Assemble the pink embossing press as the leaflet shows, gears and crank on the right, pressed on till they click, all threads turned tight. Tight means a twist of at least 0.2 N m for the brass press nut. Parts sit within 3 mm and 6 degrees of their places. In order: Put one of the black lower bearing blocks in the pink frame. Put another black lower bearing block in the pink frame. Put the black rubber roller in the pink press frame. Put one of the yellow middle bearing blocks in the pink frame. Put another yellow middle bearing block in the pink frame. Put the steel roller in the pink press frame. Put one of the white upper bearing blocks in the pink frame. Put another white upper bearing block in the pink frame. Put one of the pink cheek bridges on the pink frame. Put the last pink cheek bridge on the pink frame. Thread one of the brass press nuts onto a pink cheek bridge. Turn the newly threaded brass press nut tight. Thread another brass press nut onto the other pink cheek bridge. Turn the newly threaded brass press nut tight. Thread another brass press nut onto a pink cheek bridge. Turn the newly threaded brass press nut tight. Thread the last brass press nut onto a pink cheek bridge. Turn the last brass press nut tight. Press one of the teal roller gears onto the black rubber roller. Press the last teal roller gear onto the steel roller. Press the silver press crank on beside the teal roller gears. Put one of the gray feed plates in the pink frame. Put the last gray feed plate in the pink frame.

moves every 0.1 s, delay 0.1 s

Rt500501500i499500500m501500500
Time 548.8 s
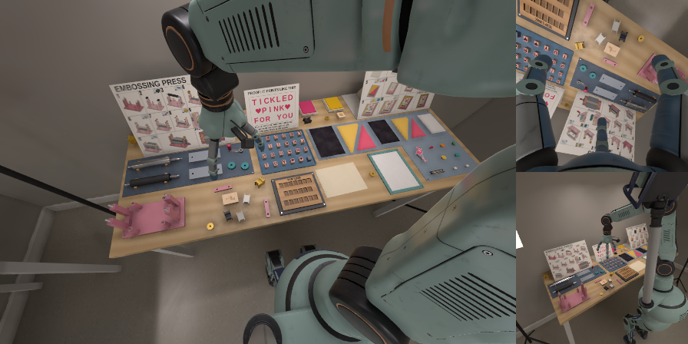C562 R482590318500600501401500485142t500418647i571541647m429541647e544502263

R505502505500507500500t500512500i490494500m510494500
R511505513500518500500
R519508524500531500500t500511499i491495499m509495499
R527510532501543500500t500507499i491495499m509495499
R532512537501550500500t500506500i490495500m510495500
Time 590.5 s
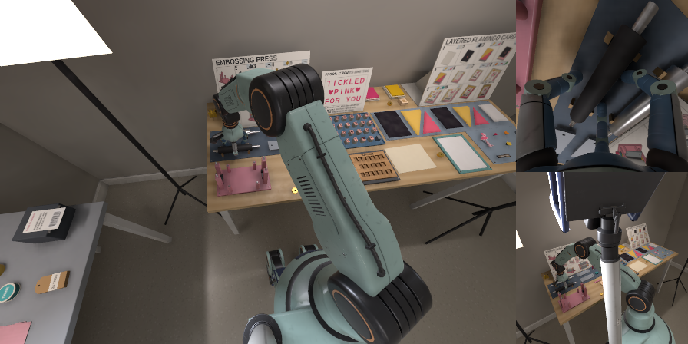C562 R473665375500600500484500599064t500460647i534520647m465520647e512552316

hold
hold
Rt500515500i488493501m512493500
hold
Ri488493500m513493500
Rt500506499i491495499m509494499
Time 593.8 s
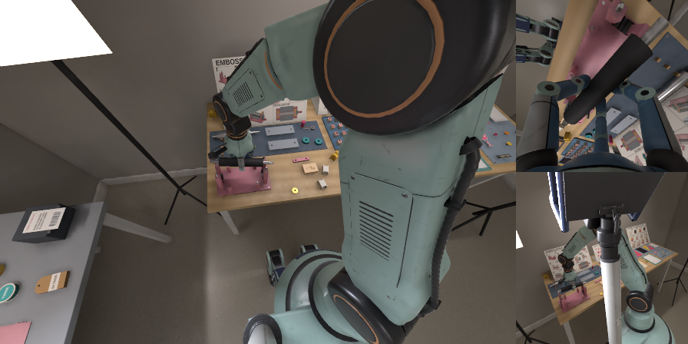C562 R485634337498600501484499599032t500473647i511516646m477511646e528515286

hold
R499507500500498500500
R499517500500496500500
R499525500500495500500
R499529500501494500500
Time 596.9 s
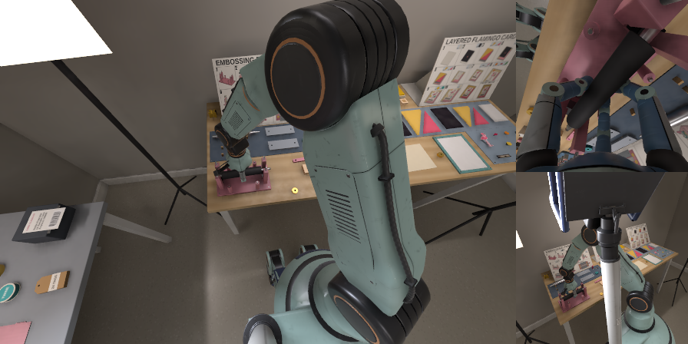C562 R484655336502600502476499597022t500477647i512514646m489512646e519525296

R501507500t500494499m484492498
R500506500t500499498m487495498
R500506499t500505497m496499499
R500504499t500511497m506503501
hold
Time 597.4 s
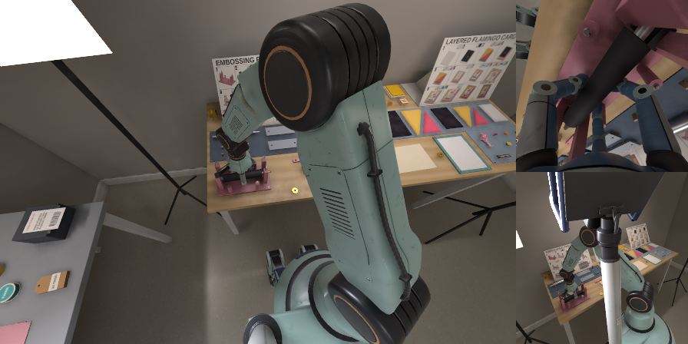C562 R484660336502600502476499597032t500472645i511508645m470507645e517528298

Rm512503501
Rt500505499i500497499m507501501
Rt500504499i500496499
R500494500m501500500
R500488500
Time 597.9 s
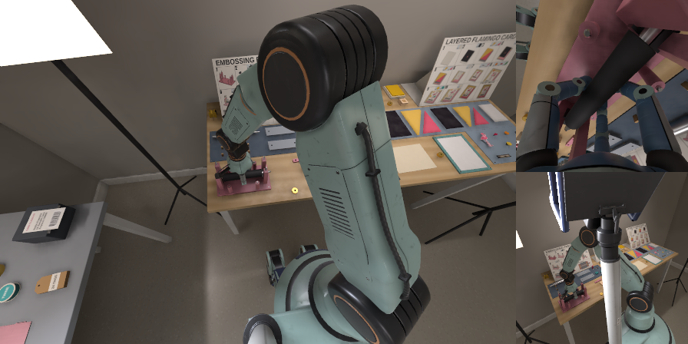C562 R484660336502600502476499597024t500476645i511509645m482510647e518527298

R500486500
R500487500
R500490500
R500493500
hold
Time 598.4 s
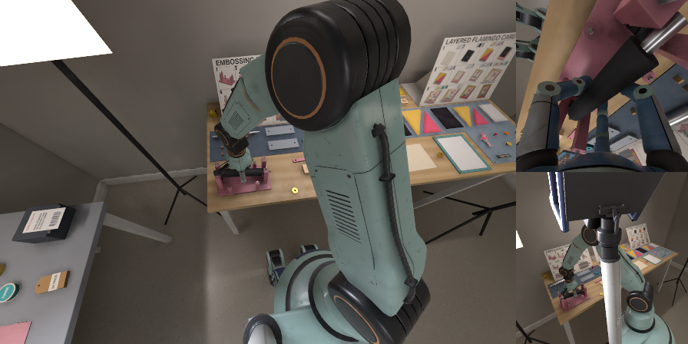C562 R484654336502600502476499597025t500475646i511509645m482512647e519524295

Rm500498499
R500499500m500497499
Rm500496499
Rm500495499
R500500500m500494499
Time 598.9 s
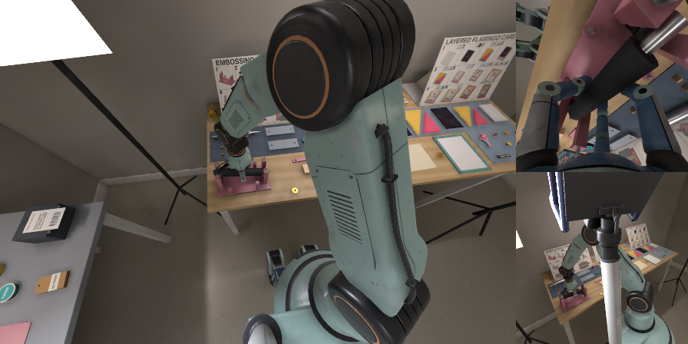C562 R484653336502600502476499597025t500475646i511509645m482511647e520524295

R500504500
R499507501
R499508501
R500506501
hold
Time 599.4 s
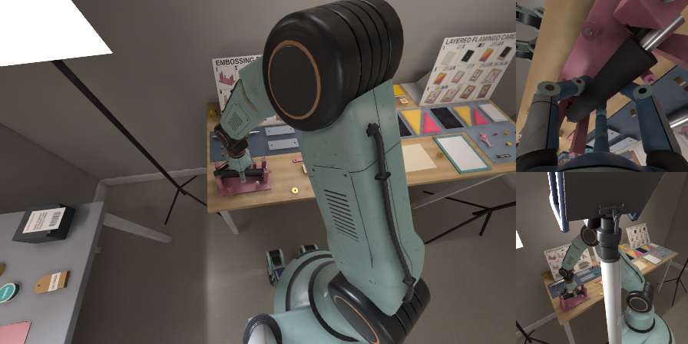C562 R484657337502600502476499597024t500475646i511508645m481509646e518526297

R500500500
hold
hold
R500502500
R500506500
R500508501
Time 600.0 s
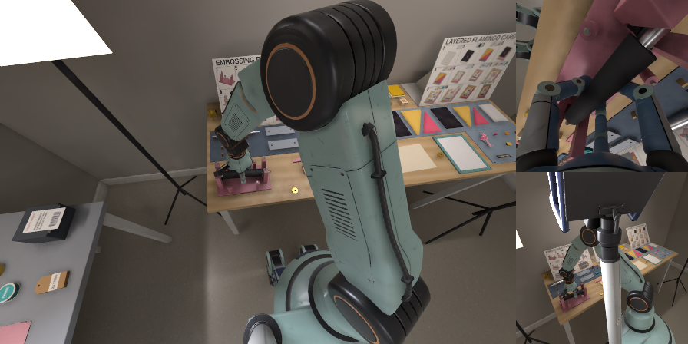C562 R484658337502600502476499597024t500475646i511508645m481508646e518527298

R500507501m501503500
R500504501m502507501
Rm502508501
Rm500502500
Rm499498500
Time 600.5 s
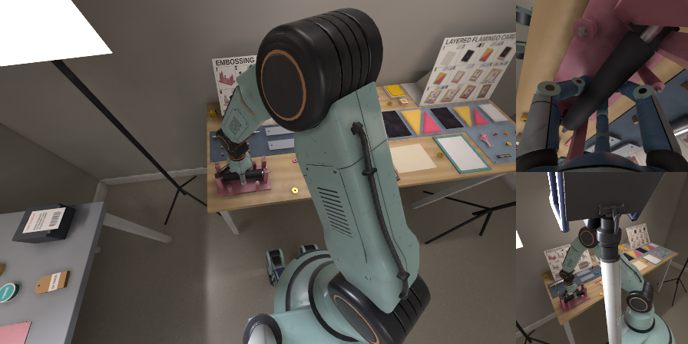C562 R484661337502600502476499597025t500475646i511509645m483514647e517528299

R500500500t500503499i500498500m499498500
R500500500500501500500t500501500i500499500m500501500
R500500500500502501500t500499500i501500500m500503500
R500499499500503501500t500497500i503502500m498504500
R500499499500504501500t500495500i505503500m496504500
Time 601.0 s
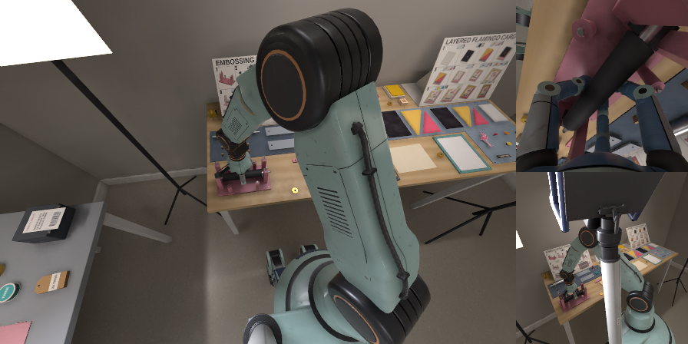C562 R484661337502600502478499598026t500474646i512509645m483514647e517528299

R500500499500504501500t500484500i521511500m486507500
R501500500500504501500t500488501i522510501m486505500
R501500500500503501500t500494500i516507501m489503500
R500499500500502501500m494500500
R500499501i506504501m495500500
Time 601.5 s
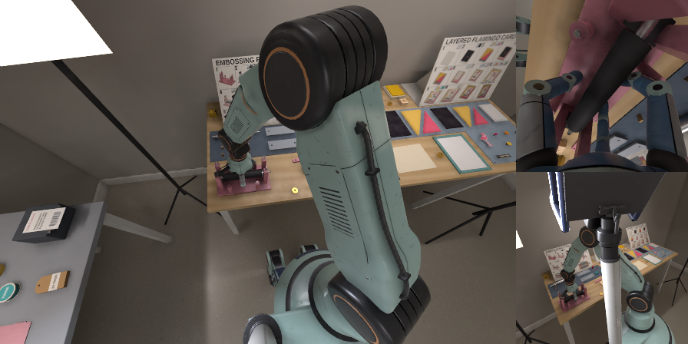C562 R484661337500600502485498599056t500461646i530516646m471519647e518528299

R500498502t500501500m495501500
R500497501i505505501
R500496501m496502500
R500496501i504505500m496503500
R499496502i504505500
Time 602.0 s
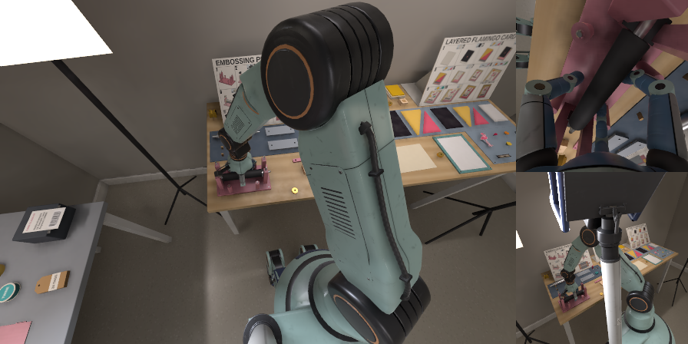C562 R484659337500600502485498599059t500462646i533518647m467518646e518527298

R499497502m498503500
hold
hold
R499489501i501503500m500502500
R499476502t500505499i493498499m507498499
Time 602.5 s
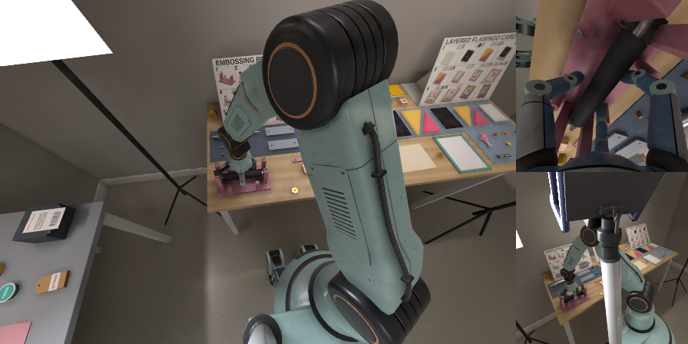C562 R484658337500600502485498599061t500462646i534518646m466518646e519525297

R500462501t500511497i484492496m515492496
R500452500t500518494i476486491m523486491
R500447500t500496501i504502501m497502501
R501448500t500490503
R505454502500499499500i515508505
